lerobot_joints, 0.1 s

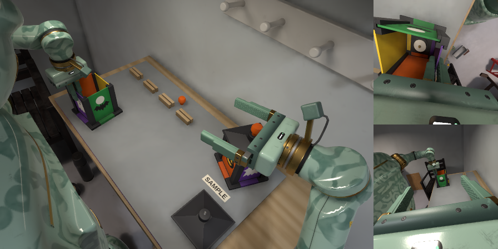R joints 53 36 -17 107 -81 93 -70, 435 -113 353, -19 98 -10, 98 19 -3, 110. L joints 129 100 -122 139 -131 111 -79, 297 387 127, 0 -1 -100, -99 -12 0, 7. Torso joints 298. Base. Camera 162 -286 695, 46 47 -76, 76 -65 6
{"right_j1.pos": 52.8, "right_j2.pos": 35.7, "right_j3.pos": -17.4, "right_j4.pos": 106.5, "right_j5.pos": -81.4, "right_j6.pos": 93.4, "right_j7.pos": -70.2, "right_grip.pos": 100, "left_j1.pos": 128.5, "left_j2.pos": 99.6, "left_j3.pos": -122.3, "left_j4.pos": 138.6, "left_j5.pos": -131.1, "left_j6.pos": 111.4, "left_j7.pos": -79.2, "left_grip.pos": 6, "t1.pos": 298.3, "forward.pos": 0.0, "left.pos": 0.0, "turn_left.pos": 0.0}

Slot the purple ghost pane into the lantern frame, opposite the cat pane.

{"right_j1.pos": 52.8, "right_j2.pos": 35.7, "right_j3.pos": -17.4, "right_j4.pos": 106.5, "right_j5.pos": -81.4, "right_j6.pos": 93.4, "right_j7.pos": -70.2, "right_grip.pos": 100, "left_j1.pos": 128.4, "left_j2.pos": 99.5, "left_j3.pos": -122.4, "left_j4.pos": 138.5, "left_j5.pos": -131.1, "left_j6.pos": 111.2, "left_j7.pos": -79.1, "left_grip.pos": 22, "t1.pos": 298.3, "forward.pos": 0.2, "left.pos": 0.0, "turn_left.pos": 0.0}
